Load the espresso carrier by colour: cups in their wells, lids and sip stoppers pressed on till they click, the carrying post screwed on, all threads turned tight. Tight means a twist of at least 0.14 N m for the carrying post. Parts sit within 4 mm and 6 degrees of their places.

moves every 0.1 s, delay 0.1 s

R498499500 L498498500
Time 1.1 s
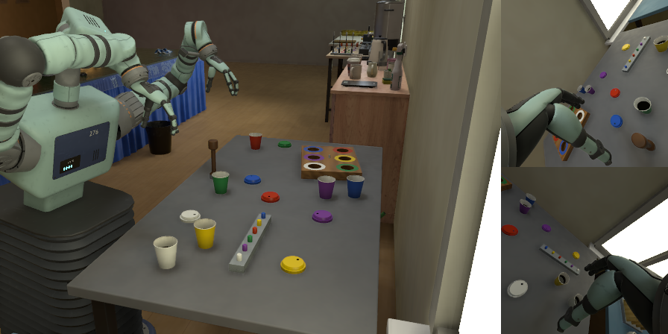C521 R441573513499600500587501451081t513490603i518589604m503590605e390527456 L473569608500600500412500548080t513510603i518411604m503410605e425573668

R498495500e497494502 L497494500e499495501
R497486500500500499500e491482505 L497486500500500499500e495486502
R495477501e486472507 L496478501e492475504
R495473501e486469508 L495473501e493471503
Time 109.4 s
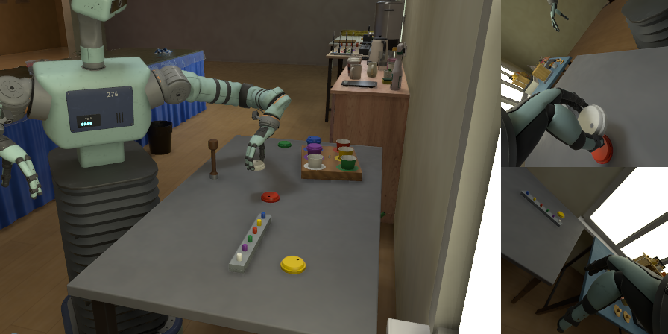C521 R379591458500600500589500454081t513490603i518589604m503590605e292573487 L504618570500600499546501589052t513492604i520427606m506428605e491583657

L531500529501468500500
L531500528501468500500
L531499528500468500500
L531500529500468500500
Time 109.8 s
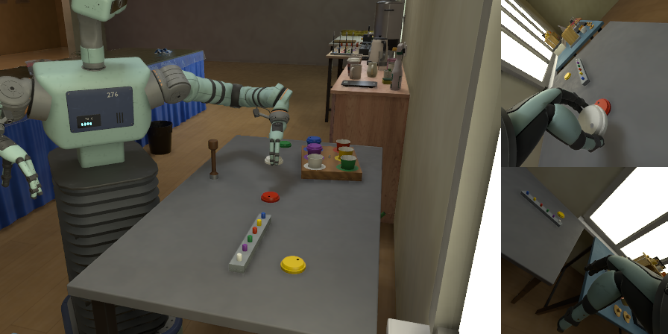C521 R380591458500600500589500454081t513490603i518589604m503590605e292574487 L518618583500600500498500600052t513492604i520427606m506428605e482585667

L531500529501468500500
L531500529501468500500e491501507
L531501529500467499500
L530502528501467499500
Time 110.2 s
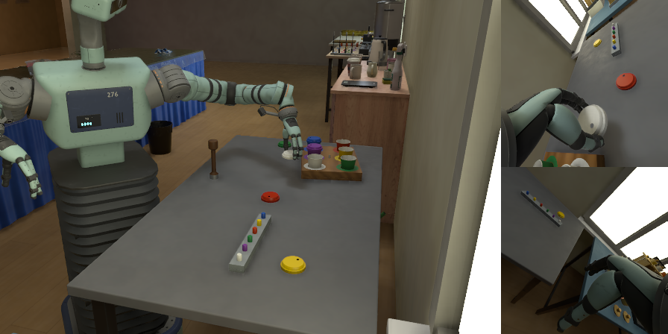C521 R379591458500600500589500454081t513490603i518589604m503590605e292574487 L533618595500600500452500588052t513492604i520427606m506428605e476584672

L530503528501468500500
L529505527500470500500
L525505523500474500500
L520504519501478500500
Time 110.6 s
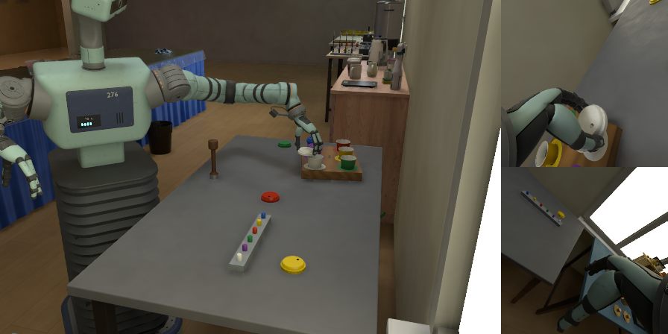C521 R379591458500600500589500454081t513490603i518589604m503590605e292574487 L548619609500600500414500551052t513492604i520427606m506428605e476582673

L513503514501485500500
L507501508500491500500
L502500504
hold
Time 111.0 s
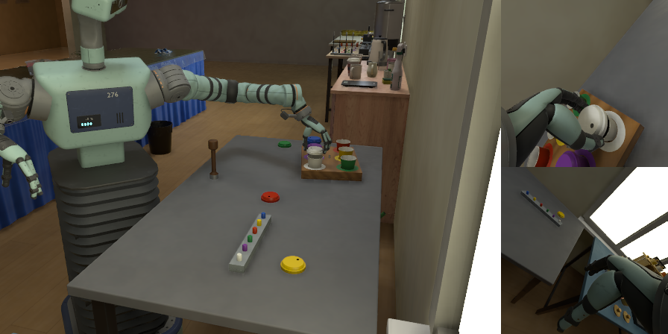C521 R380591458500600500589500454081t513490603i518589604m503590605e292574487 L553620613500600500406500534052t513492604i520427606m506428605e477582672

L499499501
hold
L499499500500499500500t502480498i499510500m500512498
L499503500t503471494i499514499m500516496
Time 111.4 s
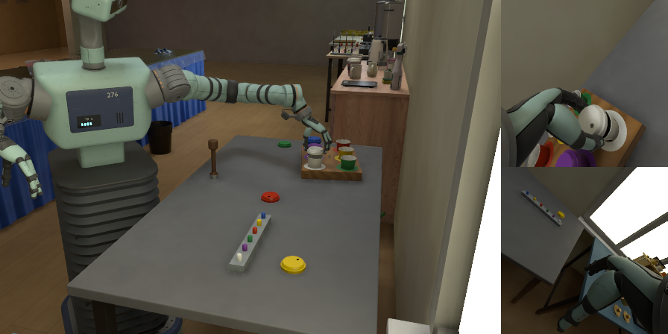C521 R379591458500600500589500454081t513490603i518589604m503590605e292574487 L554620614500600500406500533052t513492604i520427606m506428605e477582672

L499507500t503469493m499517496
L499508500500499500500i498515498
L500506501
L499505501
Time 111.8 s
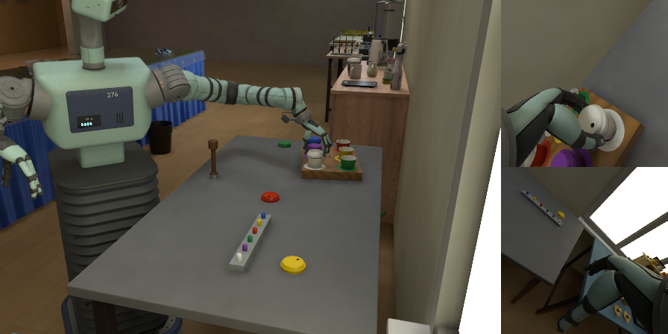C521 R380591458500600500589500454081t513490603i518589604m503590605e292574487 L554624614500600500405500532051t515491605i520427606m504429605e477583671

L499504501e499508498
L499504501t500469493i499515499e499508498
L499506501e499505499
L500508501e499505499
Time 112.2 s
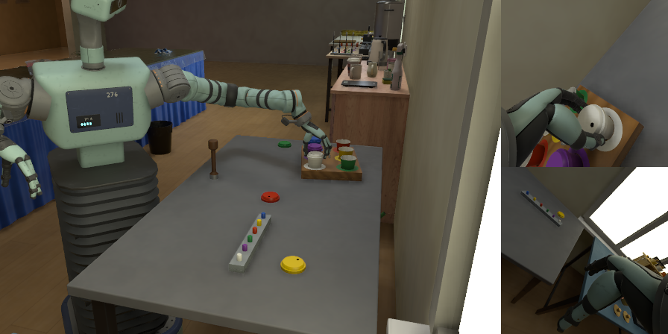C521 R379591458500600500589500454081t513490603i518589604m503590605e292574487 L554625614500600500405500532051t515491605i519427605m504429605e477586671

L500510501e499505499
Le499502500
hold
hold
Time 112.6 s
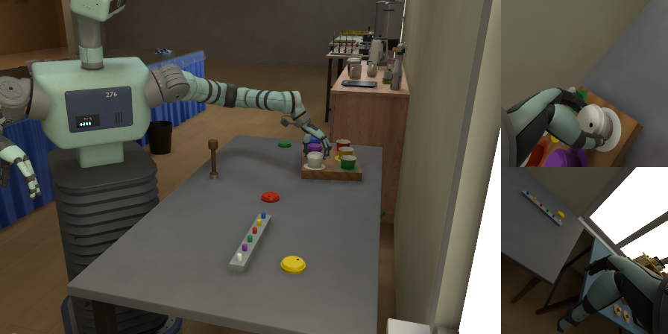C521 R379591458500600500589500454081t513490603i518589604m503590605e293574487 L553626613501600500405501531051t514491605i519427605m504429605e477586671

hold
L500504502t501476496i500511500m501512498
L500501502t500492500i500504500m500504500
L500501502t500501500i500499500m500500501
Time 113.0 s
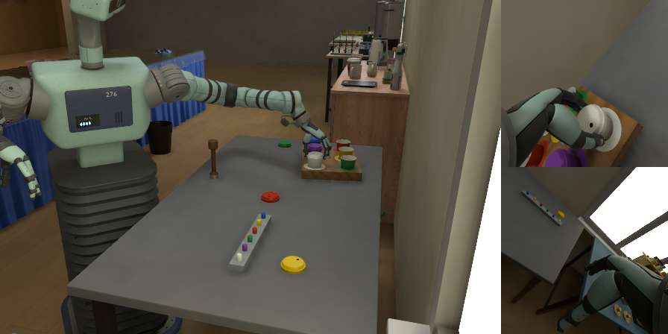C521 R379591458500600500589500454081t513490603i518589604m503590605e293574487 L553626613500600500405500531051t514491605i520427605m504429605e477585671

L500500502500500500500t500501500m500499500
Lt500501500i500498500m500498500
Lt500501500i500498500m500498500
Lt499506500i500494500m500495500
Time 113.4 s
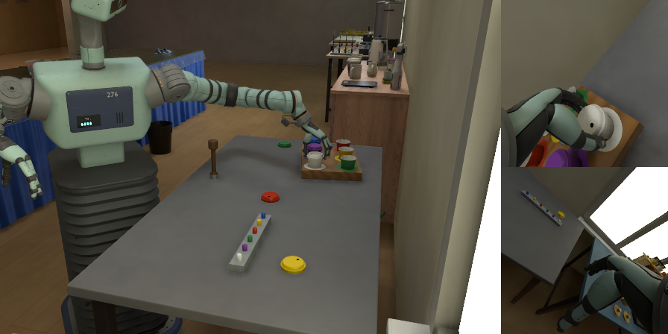C521 R379591458500600500589500454081t513490603i518589604m503590605e292574487 L554626614500600500405500531056t514495605i520425605m504427605e477585671

Lt499511499i500490500m501490500
Lt499512499i500489499m501488500
Lt499508500i500494500m501492500
L498498500i500499500m501497500
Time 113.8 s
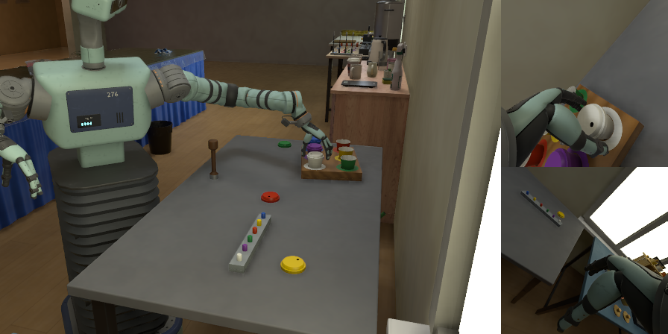C521 R380591458500600500589500454081t513490603i518589604m503590605e292574487 L554626614500600500405500531075t513504604i520415605m505417605e477585671

hold
Lt500499500
hold
hold
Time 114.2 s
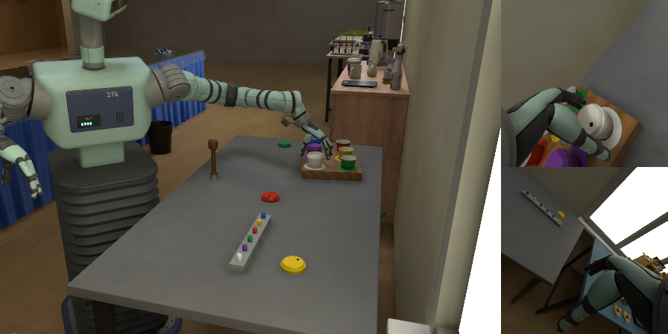C521 R379591458500600500589500454081t513490603i518589604m503590605e292574487 L554626614500600500405500531080t513507604i520414605m505414605e477585671

hold
Le500506498
Le499517494
L499498500e498522492
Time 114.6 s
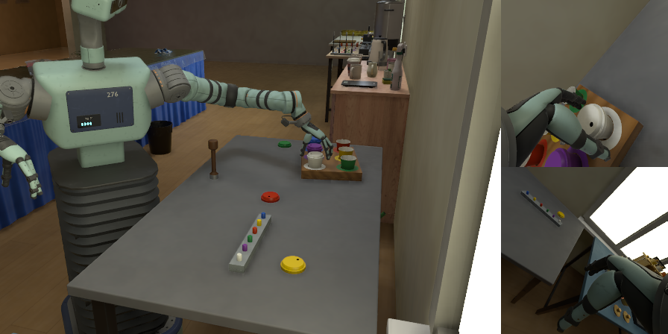C521 R379591458500600500589500454081t513490603i518589604m503590605e292574487 L554626614500600500405500531080t513507604i520414605m505414605e476586671

Le499515494
hold
hold
hold
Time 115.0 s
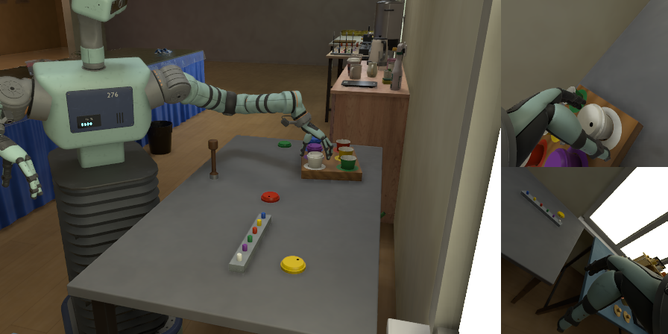C521 R380591458500600500589500454081t513490603i518589604m503590605e292574487 L554626614500600500405500531080t513507604i520414605m505414605e476593669

L499497501
L499491501
L499484501
L498479503
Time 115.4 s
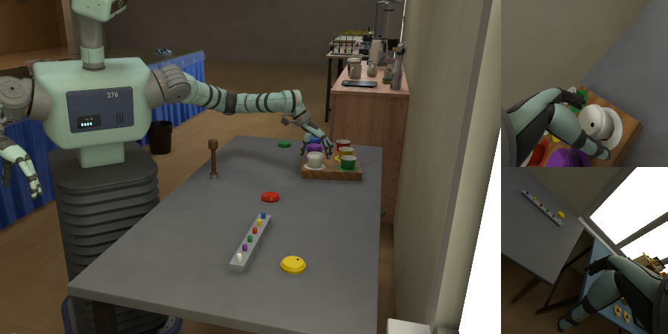C521 R380591458500600500589500454081t513490603i518589604m503590605e292574487 L554624614500600500405500531080t513507604i520414605m505414605e476592669

L496479509500501500500
L494486521500503500500
L491494534500505500500
L488498545500507500500e473508514
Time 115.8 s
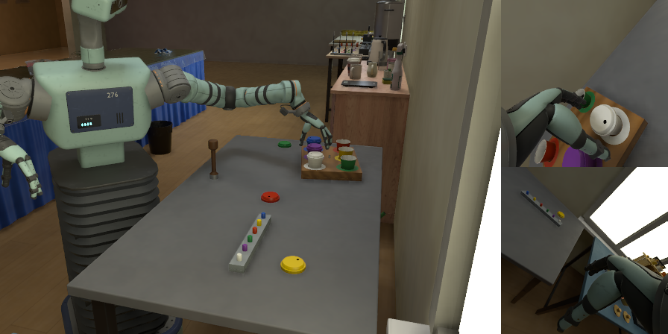C521 R380591458500600500589500454081t513490603i518589604m503590605e292574487 L552617618500600500406500533080t513507604i520414605m506414605e474588672

L486499551500508500500
L486499554500508500500
L486499554500508500500
L486498553501508500500e478502508
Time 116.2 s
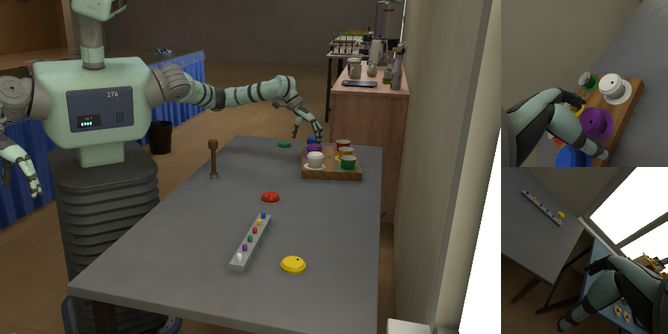C521 R379591458500600500589500454081t513490603i518589604m503590605e292574487 L547617640500600500410500544080t513507604i520414605m506414605e461591679

L486498553501508500500e483501506
L486499553500508500500e487499505
L486500553500508500500
L486503553501508500500
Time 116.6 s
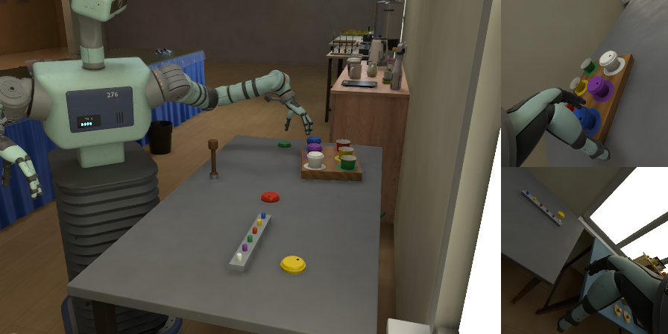C521 R379591458500600500589500454081t513490603i518589604m503590605e293574487 L540617666500600499417501556080t513507604i520414605m506414605e452591682

L487508552501508500500
L488518548501507500500
L490528542501506500500
L492530533501505500500
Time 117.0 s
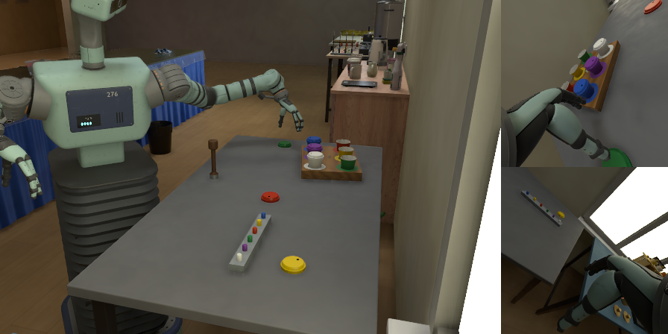C521 R379591458500600500589500454081t513490603i518589604m503590605e293574487 L535622686501600499424501565080t513507604i520414605m506414605e451590682

L493528525501504501500
L495521515
L498511507501501500500
L499504502
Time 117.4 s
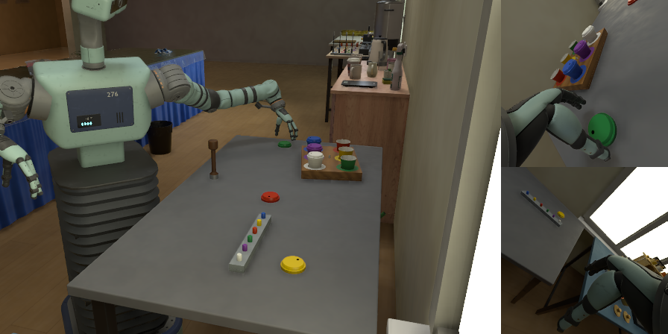C521 R380591458500600500589500454081t513490603i518589604m503590605e293574487 L533635698500600499428500569080t513507604i520414605m506414605e456593680

hold
hold
L499498501
L499500501t500496500i500504500m500503500
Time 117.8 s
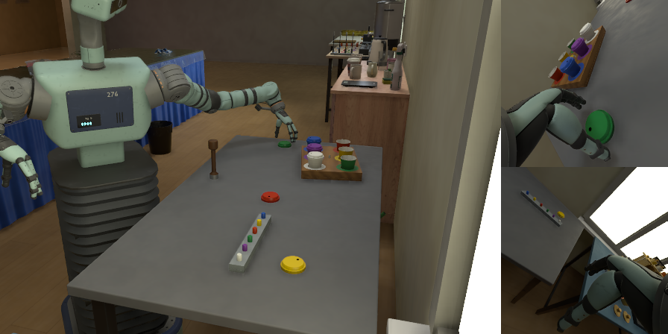C521 R380591458500600500589500454081t513490603i518589604m503590605e293574487 L533636698500600500428500569080t513507604i520414605m506414605e456593680

L500507500t500490500i500509500m500508500
L500514499t500487500i500512500m500512500
L500513500t500487500i500512500m500512500
L499509500t500488500i500512500m500512500
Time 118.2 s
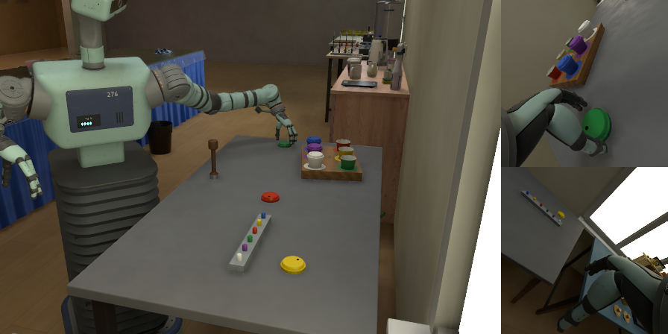C521 R379591458500600500589500454081t513490603i518589604m503590605e293574487 L533639698500600500428500569063t513498604i520423605m505422605e457595679

L499504500t500498500i500501500m500505500
Lt500494500i500501500m500501500
Lt501487499i499504500m500502499
Lt501480498i499508500m500506499
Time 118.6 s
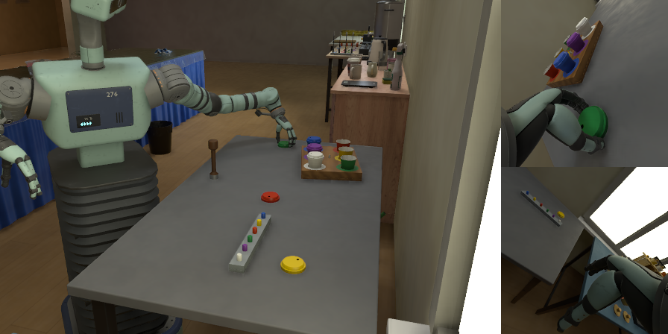C521 R379591458500600500589500454081t513490603i518589604m503590605e293574487 L533641698500600500428500569054t512495604i520428605m505428605e457596678

Lt502480498i499509500m500507499
Lm500508499
hold
hold
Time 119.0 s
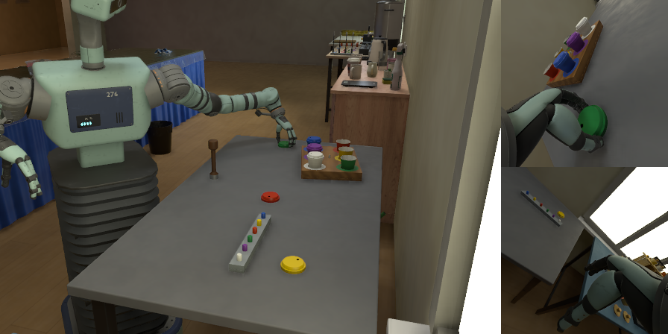C521 R379591458500600500589500454081t513490603i518589604m503590605e293574487 L533641698500600500428500569052t513492604i520427605m505428605e457596678

L499494501
L499486501
L501474498500498500500i499510499m500508499e495493505
L503464494500495500500e492490507
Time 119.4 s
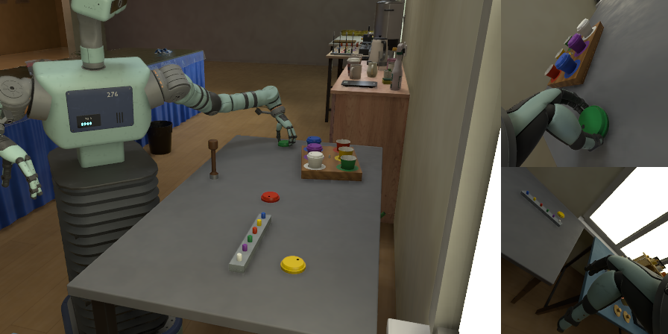C521 R380591458500600500589500454081t513490603i518589604m503590605e293574487 L533639698500600500428500569049t513490604i520428606m505429605e456595679

L507460485500489500500e489490508
L512461476500482500500e487492507
L517469468499476500500
L520478463499472499500
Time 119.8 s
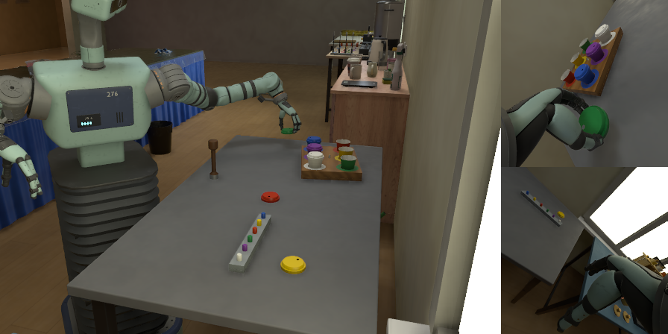C521 R379591458500600500589500454081t513490603i518589604m503590605e293574487 L538621689499600501415499552049t513490604i520429605m505429605e451590683

L522487460499470499500
L522494460499470499500e508496499
L522498460499470500500e518495496
L522499459499470500500e526493493
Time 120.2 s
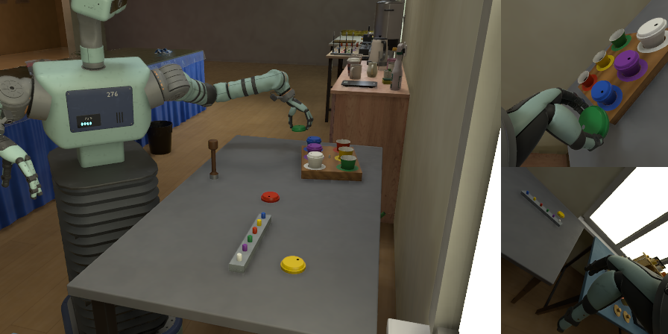C521 R379591458500600500589500454081t513490603i518589604m503590605e293574487 L548617671500600501400499509049t513490604i520429605m505429605e455586683

L522498459500469499500e534491489
L522498460500469499500
L522499460499470500500
L522498460499469500500
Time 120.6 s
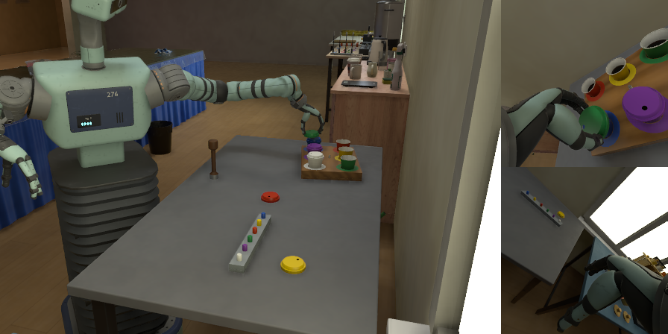C521 R379591458500600500589500454081t513490603i518589604m503590605e293574487 L557617655499600501405500469049t513490604i520429605m505429605e467583678

L522498460500469500500
L522498459500469499500
L521498459500470499500
L521499460500470500500
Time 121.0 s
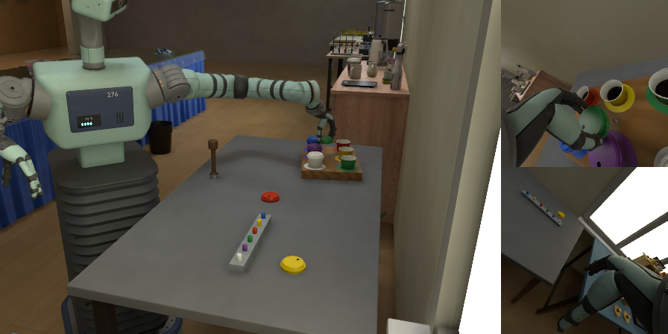C521 R380591458500600500589500454081t513490603i518589604m503590605e292574487 L567618637499600500429500429049t513490604i520429605m505429605e488575663

Re500501500 L519499466500473499500e534485444
L517498472500476498500e525503448
L515501473499479499500
L514503473499481499500
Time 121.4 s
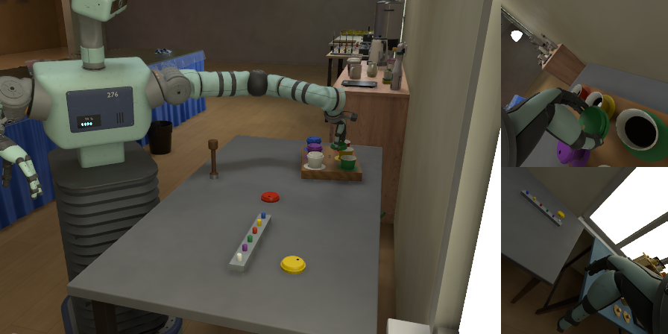C521 R380591458500600500589500454081t513490603i518589604m503590605e292574487 L576618622500600501464501407049t513490604i520429605m505429605e504569639

L511503476500485499500
L506501482500490500500t500483498
L502500489500495500500
hold
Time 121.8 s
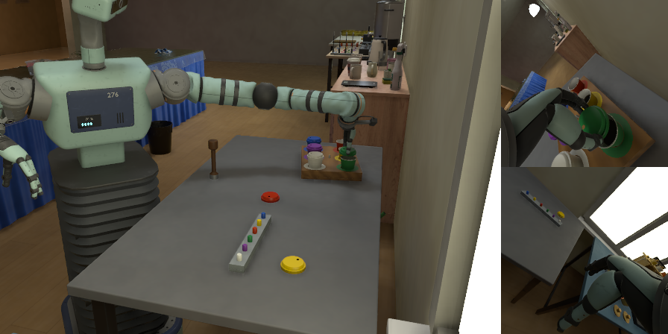C521 R380591458500600500589500454081t513490603i518589604m503590605e292574487 L581620611499600500489500401049t513490604i520429605m505429605e509575616

L498498500500500499500
hold
hold
L499502499t501479497i499511500m500509499
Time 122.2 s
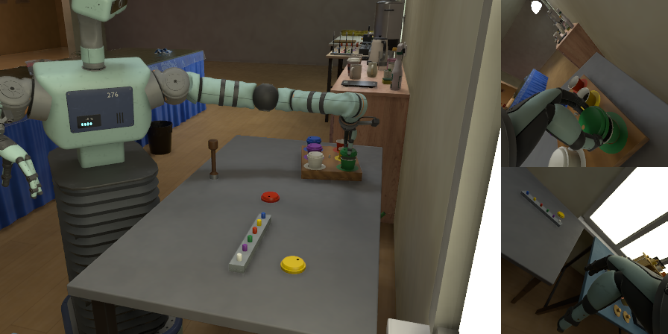C521 R379591458500600500589500454081t513490603i518589604m503590605e292573487 L581620611500600500489500401049t512490604i520429605m505429605e509576616

L498506498t502471493i499515498m500513497
L498506498t503470493i499516498m500514497
L498505499t503469492i499517498m500515497
L498504500
